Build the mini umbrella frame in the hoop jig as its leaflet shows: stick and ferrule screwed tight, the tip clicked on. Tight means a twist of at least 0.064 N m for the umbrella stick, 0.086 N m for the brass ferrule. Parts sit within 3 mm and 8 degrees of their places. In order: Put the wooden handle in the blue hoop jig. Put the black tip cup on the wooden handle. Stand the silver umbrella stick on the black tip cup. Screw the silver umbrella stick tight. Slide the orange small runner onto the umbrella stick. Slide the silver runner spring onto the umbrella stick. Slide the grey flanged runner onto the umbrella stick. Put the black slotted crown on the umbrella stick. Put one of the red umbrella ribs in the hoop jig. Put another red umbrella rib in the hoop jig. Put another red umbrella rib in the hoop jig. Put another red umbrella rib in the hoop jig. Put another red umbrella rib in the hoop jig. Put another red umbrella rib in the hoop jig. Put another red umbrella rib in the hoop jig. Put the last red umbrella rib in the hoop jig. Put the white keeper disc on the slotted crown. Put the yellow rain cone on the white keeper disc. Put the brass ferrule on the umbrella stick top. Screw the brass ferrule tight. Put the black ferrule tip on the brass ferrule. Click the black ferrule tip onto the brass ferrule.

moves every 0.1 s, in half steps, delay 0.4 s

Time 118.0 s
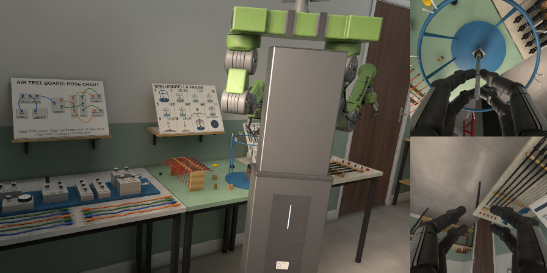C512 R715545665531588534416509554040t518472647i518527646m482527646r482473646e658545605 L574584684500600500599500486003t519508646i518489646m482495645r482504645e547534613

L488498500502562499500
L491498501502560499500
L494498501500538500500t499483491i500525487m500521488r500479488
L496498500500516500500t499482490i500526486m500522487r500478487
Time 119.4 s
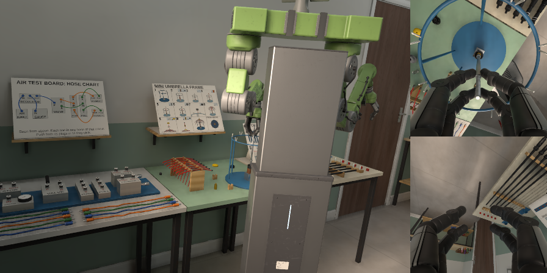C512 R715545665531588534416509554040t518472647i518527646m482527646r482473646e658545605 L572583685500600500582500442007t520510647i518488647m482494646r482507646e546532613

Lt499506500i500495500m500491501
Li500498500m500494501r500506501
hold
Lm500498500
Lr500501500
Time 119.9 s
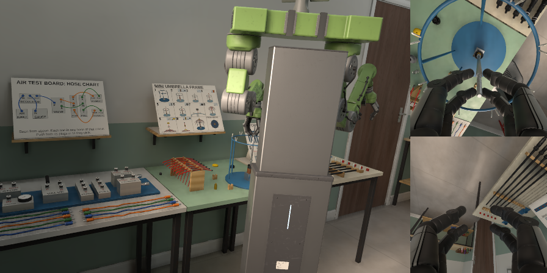C512 R715545665531588534416509554040t518472647i518527646m482527646r482473646e658545605 L572583685500600500581500442014t519514646i518484646m482489646r482511646e546532613

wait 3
L499496498
L499490498
L496480498
L495464496500498500500
L491452493503496501500t500503500i500497500m500498500r500503500e500486500
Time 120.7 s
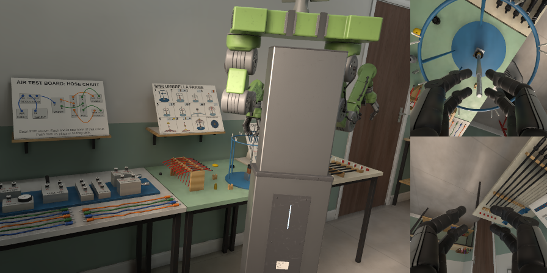C512 R715545665531588534416509554040t518472647i518527646m482527646r482473646e658545605 L572583685500600500582500442022t519519647i518481646m482481647r482519647e546532613

L478448478507490505500t500508500i500492500m500492500r500508500e494498478
L460450463515482510500t500512500i500488500m500488500r500512500
L440450449524472514500m500490500
L426454446528466516500
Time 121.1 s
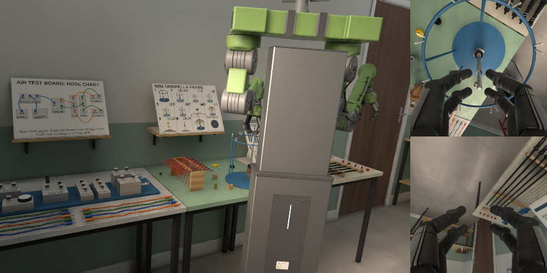C512 R715545665531588534416509554040t518472647i518527646m482527646r482473646e658545605 L572579685500600501582500442022t519519647i518481646m482481647r482519647e546530613

L413460463531462514500
L406462490530462512500
L401466514529464511500
L399470529526468508500
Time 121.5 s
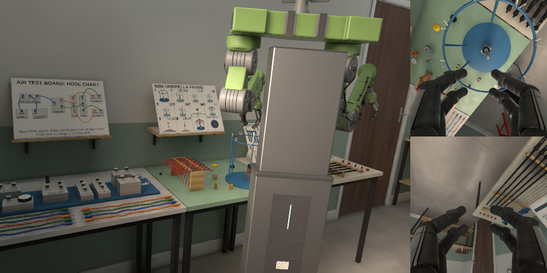C512 R715545665531589534416509554040t518472647i518527646m482527646r482473646e658545605 L565569679494599512588511454042t519530647i518471646m482471647r482529647e543532603

L396470533522474506500
L394470532521480504500
L394470529518482503500
L401472525518482503500
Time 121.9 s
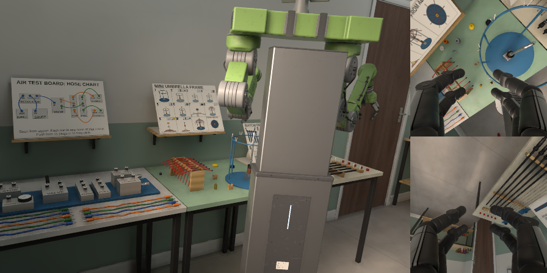C512 R715545665531588534416509554040t518472647i518527646m482527646r482473646e658545605 L546560676481593531595525482046t519531647i518469646m482469647r482531647e538538592

L423478519514486504500
L446484515510490501500
L472492507
Le500514507
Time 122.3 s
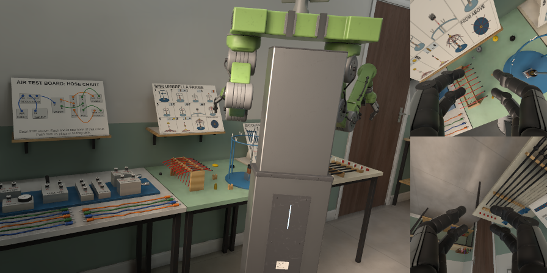C512 R715545665531588534416509554040t518472647i518527646m482527646r482473646e658545605 L524554684474588540596528501046t519531647i518469646m482469647r482531647e536540594

L499498498501500502500
hold
L498500497
R498506497e500498500 L498506497e500514504
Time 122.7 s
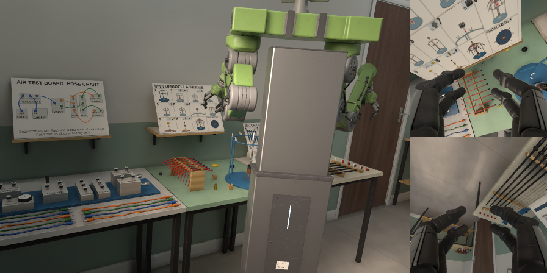C512 R715545665531588534416509554040t518472647i518527646m482527646r482473646e658545605 L512551687470585544595528511046t519531647i518469646m482469647r482531647e534541596

R499518498e497518499 L498520497e500524504
R499532498e500536500 L497534499e501536502
R499544498e501548502 L497544499e499546503
R499554498e500556500 L499554498e500554500
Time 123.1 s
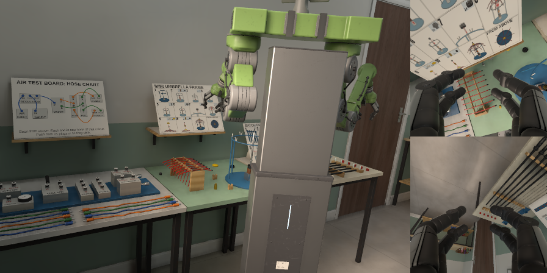C512 R715545665531588534416509554040t518472647i518527646m482527646r482473646e658545605 L512550687469584544595529511046t519531647i518469646m482469647r482531647e534542597

R499560498e499560498 L499560498e501556497
R498552497e500554500 L499554498e501552497
R498546497e500548500 L498548497e500548500
R499542498e500544500 L498544497e500546500
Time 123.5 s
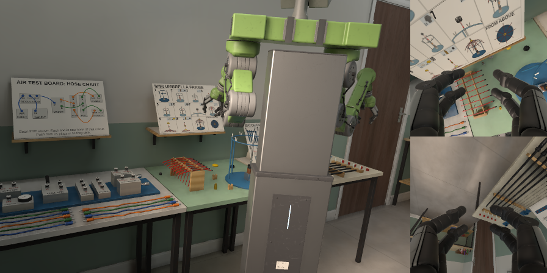C512 R715550665531588534416509554040t518472647i518527646m482527646r482473646e658551605 L512556687469584544595529511046t519531647i518469646m482469647r482531647e534549597

R499544498e500546500 L499544498e500546500
R499542498e501546502 L499542498e501544502
R499544498e500546500 L499544498e501546502
R499544498e500544500 L499544498e501546502
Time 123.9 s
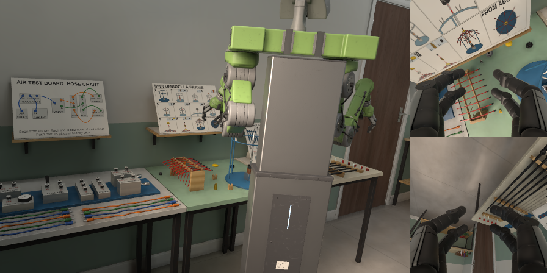C512 R715564665532588534416509554040t518472647i518527646m482527646r482473646e658563604 L512569687469584544595529511046t519531647i518469646m482469647r482531647e534560596

R498536497e501540502 L499536498e499542503
R498522497e502528503 L499524498e500532507
Le500516504
hold
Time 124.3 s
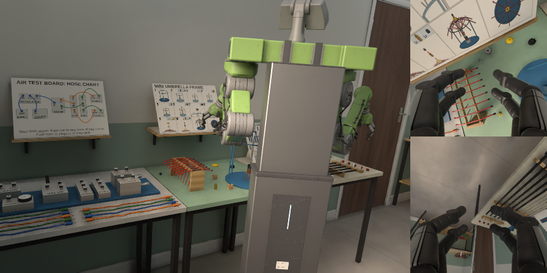C512 R715573665532588534416509554040t518472647i518527646m482527646r482473646e658572604 L512579687469584544595529511046t519531647i518469646m482469647r482531647e534570597

hold
hold
hold
L498516504502494503500
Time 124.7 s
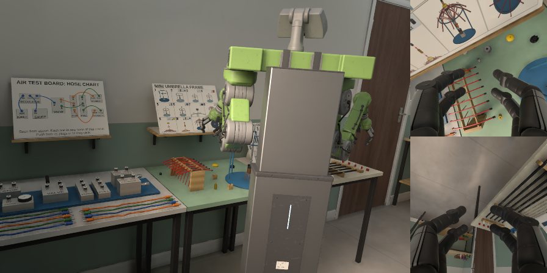C512 R715579665531588534416509554040t518472647i518527646m482527646r482473646e658579605 L512584687469584544595529511046t519531647i518469646m482469647r482531647e534577597

L495538512503488510500
L492566521506482518500
L485586525508478521500
L477598525509482523500
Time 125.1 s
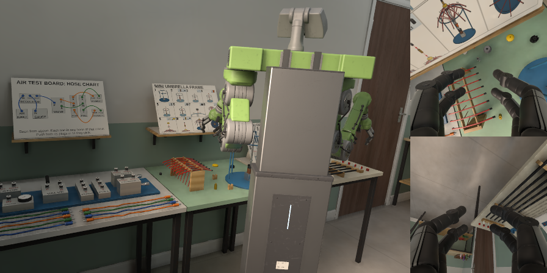C512 R715579665531588534416509554040t518472647i518527646m482527646r482473646e658578605 L512584687469584544595529511046t519531647i518469646m482469647r482531647e534576597

L468600524511490523500
L461596532515508526500
L455590542518526527500
L453584551518538527500
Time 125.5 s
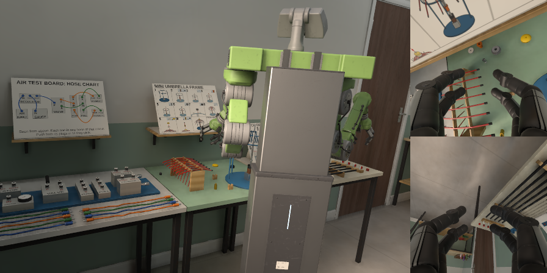C512 R715579665531588534416509554040t518472647i518527646m482527646r482473646e658578605 L509599692453578542588540525046t519531647i518469646m482469647r482531647e535583597

L452580556518542527500
L456570556521534516500
L458558550522520501500
L460538547522500482500
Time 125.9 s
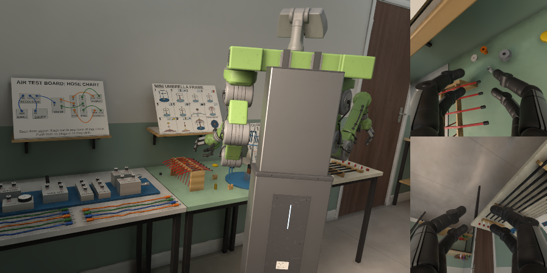C512 R715579665531588534416509554040t518472647i518527646m482527646r482473646e658578605 L501619701444564553582553522046t519531647i518469646m482469647r482531647e535592592

L463524540523486468500
L472512531519482466500
L478508522513484471500
L481504518511486475500
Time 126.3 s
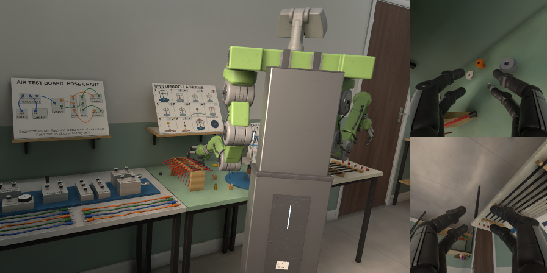C512 R715579665531588534416509554040t518472647i518527646m482527646r482473646e658578605 L492632713451552570581557515046t519531647i518469646m482469647r482531647e533597592

L481504518513484474500
L476506526516480468500
L472510531517478462500
L476508526515480466500
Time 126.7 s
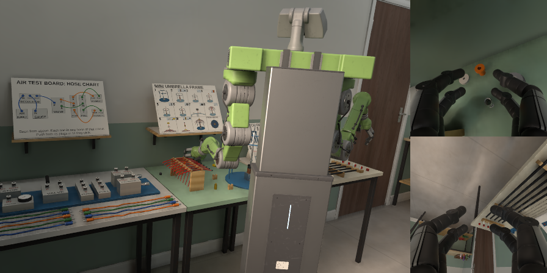C512 R715579665531588534416509554040t518472647i518527646m482527646r482473646e658578605 L487635720454554571589535531046t519531647i518469646m482469647r482531647e531597599

L484506516511486475500
L491502508
hold
L501498497500500500500
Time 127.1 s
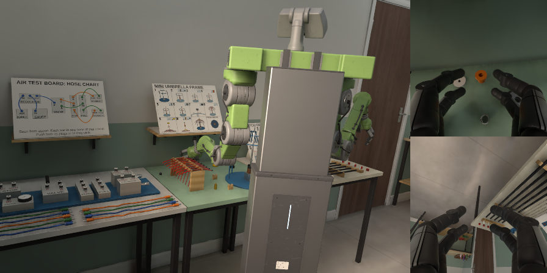C512 R715579665531588534416509554040t518472647i518527646m482527646r482473646e658578605 L482637726457556571588509546046t519531647i518469646m482469647r482531647e528596606

hold
L500498500
L497502506
L495508515
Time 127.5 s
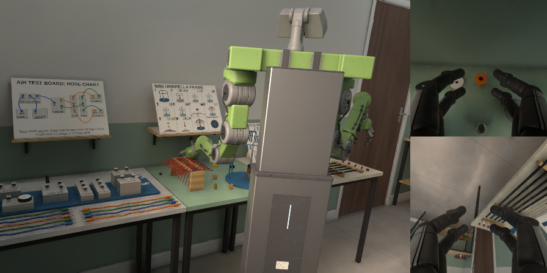C512 R715579665532588534416509554040t518472647i518527646m482527646r482473646e658578605 L480638727459557571586500550046t519531647i518469646m482469647r482531647e527595609

L493516523
L489520529
L488520528
L488516523502502499500
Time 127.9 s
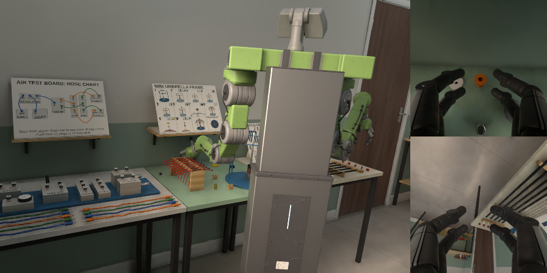C512 R715579665531588534416509554040t518472647i518527646m482527646r482473646e658578605 L480638728459557571586500550046t519531647i518469646m482469647r482531647e527595610

L490510515
L493506509
hold
hold
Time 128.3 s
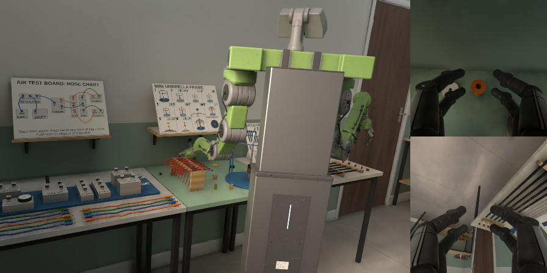C512 R715579665531588534416509554040t518472647i518527646m482527646r482473646e658578605 L478643735459557571586500550046t519531647i518469646m482469647r482531647e525593616

hold
hold
hold
hold
hold
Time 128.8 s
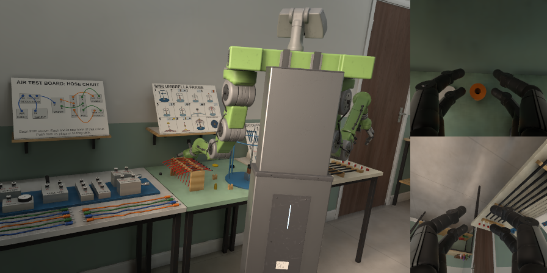C512 R715579665532588534416509554040t518472647i518527646m482527646r482473646e658578605 L477644736459557571587500550046t519531647i518469646m482469647r482531647e523591619

L502500499
hold
L501498497
hold
L499498498t500497500i500502500m500503500r500497500
Lt500491500i500508500m500508500r500491500
Lt500488500i500512500m500512500r500488500
Lt500495500i500505500m500504500r500496500
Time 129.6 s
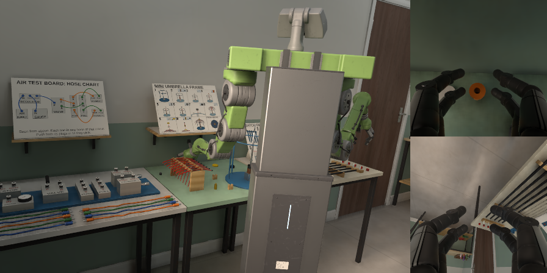C512 R715579665532588534416509554040t518472647i518527646m482527646r482473646e658578605 L477644736459557571587500550046t519531647i518469646m482469647r482531647e524591619

Lt500495498i500507498m500508498r500492498
Lt500497500i500502500m500502500r500497500
Lt500497499i500503499m500503499r500496499
Lt500494498i500509498m500510497r500489497
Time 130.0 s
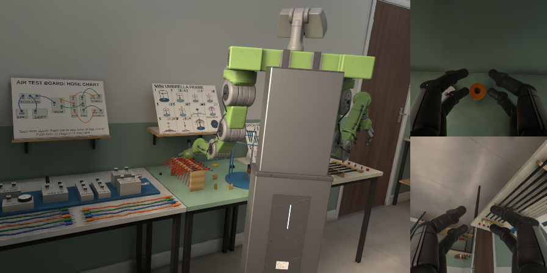C512 R715579665532588534416509554040t518472647i518527646m482527646r482473646e658578605 L477644736459557571587500550032t519523647i518475646m482475647r482524647e523591619

Lt500490496i500516494m500518493r500482493
Lt500489496i500516494m500520493r500481492
Lm500519493
Lt500498499i500503499m500518494r500482493
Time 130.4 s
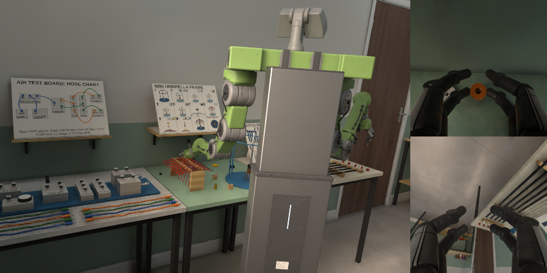C512 R715579665532588534416509554040t518472647i518527646m482527646r482473646e658578605 L477644736459557571587500550022t519518646i518480646m482479646r482521647e523591619

Lt500510504i500487506m500502501r500499501
hold
Lm500503501r500498501
Lm500504500
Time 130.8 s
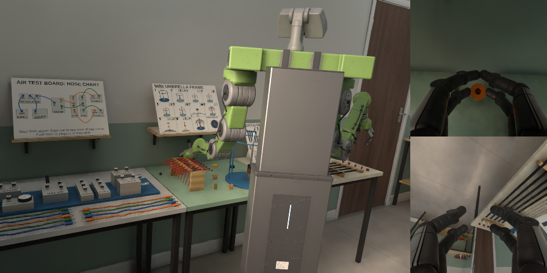C512 R715579665532588534416509554040t518472647i518527646m482527646r482473646e658578605 L477644736459557571587500550000t519508642i518495640m482480646r482519646e523591619

Lm500505500
Lm500505499r500495499
Lm500506498
Lr500494498
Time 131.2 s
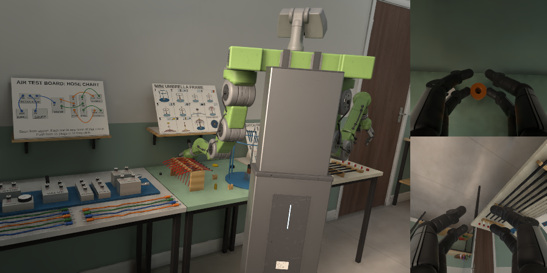C512 R715579665532588534416509554040t518472647i518527646m482527646r482473646e658578605 L477644736459557571587500550019t519518646i518483646m482479648r482521648e523591619

Lm500506498
Lm500506498r500493497
hold
Lm500507497r500492497
L502494492
L508488486
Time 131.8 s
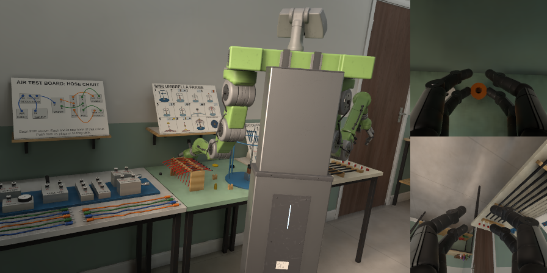C512 R715579665532588534416509554040t518472647i518527646m482527646r482473646e658578605 L477644736459557571587500550020t519518646i518482646m482480647r482521648e523591619

L517476474m500508498r500491498
L531466466500500504500
L554464461503500512500
L575464465508502518500m500509497r500490497
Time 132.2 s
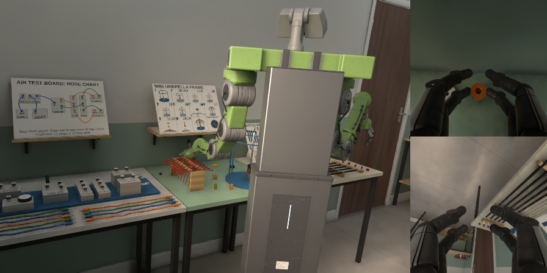C512 R715579665532588534416509554040t518472647i518527646m482527646r482473646e658578605 L477644736459557571587500550020t519518646i518482646m482480647r482520647e524592619

L591472470517506513500m500510497
L598482470521510504500
L592494462517508485500m500510497r500489496
L579500456508502470500m500511497
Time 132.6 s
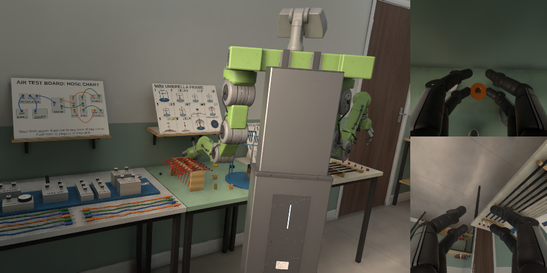C512 R715579665532588534416509554040t518472647i518527646m482527646r482473646e658578605 L484638730457555572587503549020t519518646i518482646m482480647r482520647e528595610

L563496449494494457500
L549488446482490453500m500512497
L534464448473484458500r500489496
L519442449468478470500
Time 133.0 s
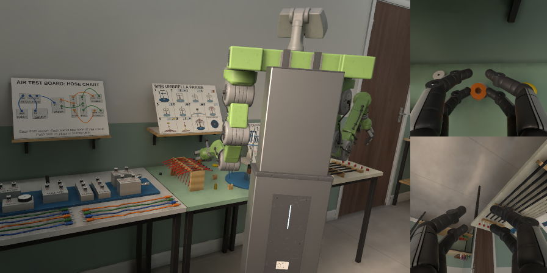C512 R715579665531588534416509554040t518472647i518527646m482527646r482473646e658578605 L501634724459546579589502546020t519518646i518482646m482480647r482520647e534599596

L505426449469468490500m500513496r500488496
L493420448470462508500
L489416449475464517500
L493412448483470519500m500514495
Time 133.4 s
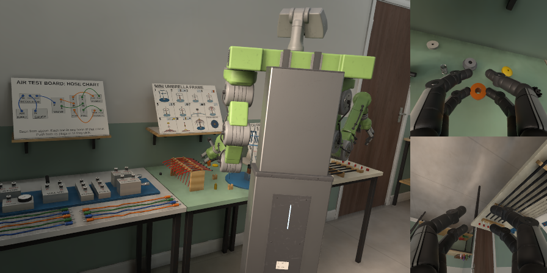C512 R715579665532588534416509554040t518472647i518527646m482527646r482473646e658578605 L514631712471564571582478553020t519518646i518482646m482480647r482520647e535597590

L504410447491476517500r500487496
L517410446498482513500
L529418443500486512500m500515495
L542426445501486513500
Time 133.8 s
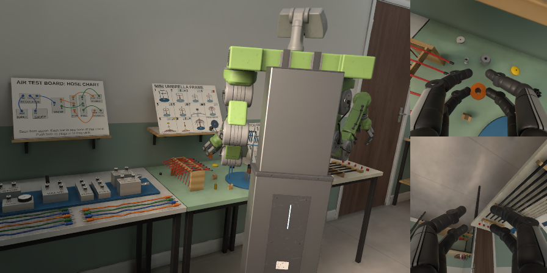C512 R715579665532588534416509554040t518472647i518527646m482527646r482473646e658578605 L514616701456575549567490574020t519518646i518482646m482480647r482520647e536591596

L557430462499490514500r500486495
L570430485499496514500
L577430506500500512500r500485495
L584430516500502512500m500515494
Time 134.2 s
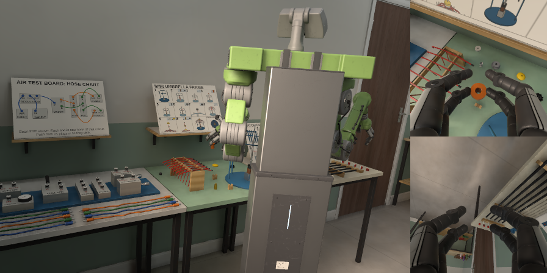C512 R715579665532588534416509554040t518472647i518527646m482527646r482473646e658578605 L517597689443571541557498582020t519518646i518482646m482480647r482520647e538586595

L587434518502504508500m500516494
L589436517505504504500r500484494
L589438517506506503500
L589442517506508503500
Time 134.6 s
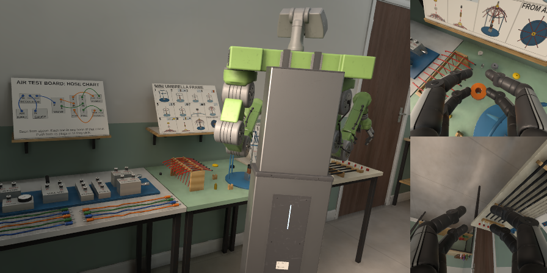C512 R715579665532588534416509554040t518472647i518527646m482527646r482473646e658578605 L531583685435565539554503584020t519518646i518482646m482480647r482520647e543579598

L589444517507508500500m500516494r500483494
R497498499 L583448519507508500500
L564460514504506500500
L542472508504504500500m500517494r500482494
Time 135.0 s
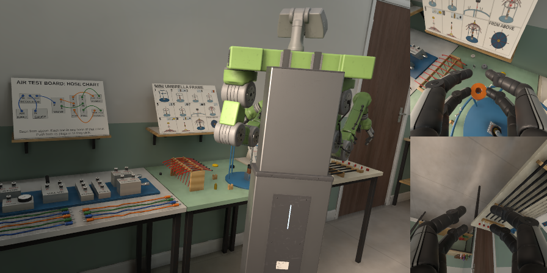C512 R715579665532588534416509554040t518472647i518527646m482527646r482473646e658578605 L547571689433561542556504583020t519518646i518482646m482481647r482520647e553569607

L520486502
L503494498502502499500r500482493
hold
Lr500481493
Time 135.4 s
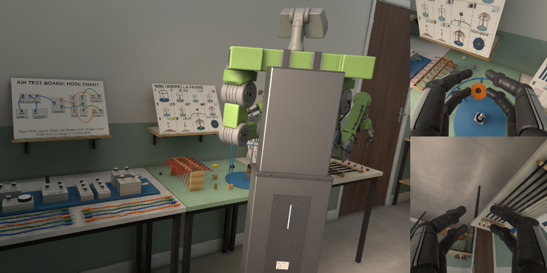C512 R715579665531588534416509554040t518472647i518527646m482527646r482473646e658578605 L567559693434558548560501580020t519518646i518482646m482481647r482520647e563560612

hold
Lm500518493
L501500495
L507502489r500480492
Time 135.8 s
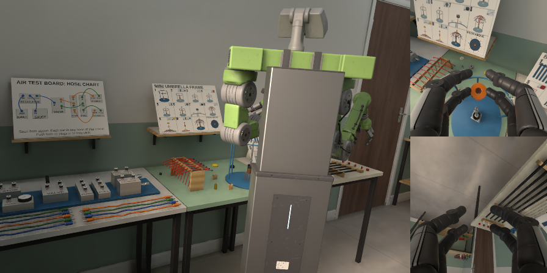C512 R715579665532588534416509554040t518472647i518527646m482527646r482473646e658578605 L570557694435557550561500579020t519518646i518482646m482481647r482520647e565559613

L512506481
L516510476
L514514480m500519493
L507518489r500479492
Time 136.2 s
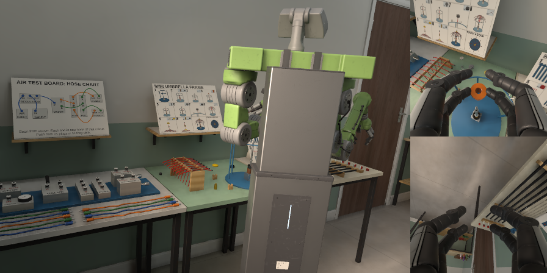C512 R715579665531588534416509554040t518472647i518527646m482527646r482473646e658578605 L571557693435557550561500579020t519518646i518482646m482481647r482520647e565559613

L501524495
L498528497
L497530499
L497532499r500478492
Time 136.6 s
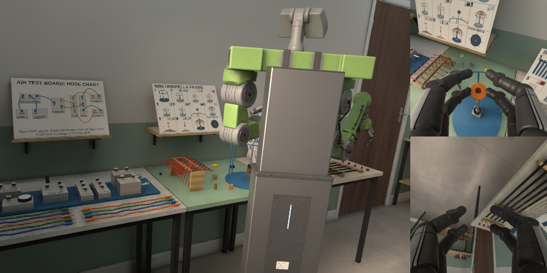C512 R715579665531588534416509554040t518472647i518527646m482527646r482473646e658578605 L574560690435557550561500579020t519518646i518482646m482481647r482520647e566560611

L498530497
L498524497m500520492
L498514497r500478491
hold
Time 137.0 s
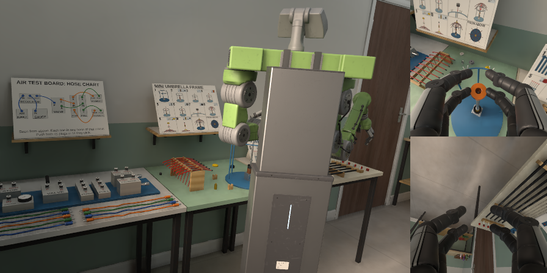C512 R715579665531588534416509554040t518472647i518527646m482527646r482473646e658578605 L574566690435557550561500579020t519518646i518482646m482481647r482520647e565563610

hold
Lm500521492r500477491
hold
hold
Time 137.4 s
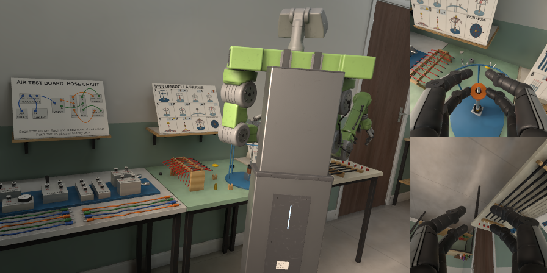C512 R715579665531588534416509554040t518472647i518527646m482527646r482473646e658578605 L574570689435557550561500579020t519518646i518482646m482481647r482520647e564566609

hold
Lr500477490
L496498498
Lr500476490
Lm500522491
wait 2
L497500499499500498500r500476490
L497502499498500497500m500523491
L497504499497500495500
L499506498497500495500
L499506498498500497500r500475489
L499508498
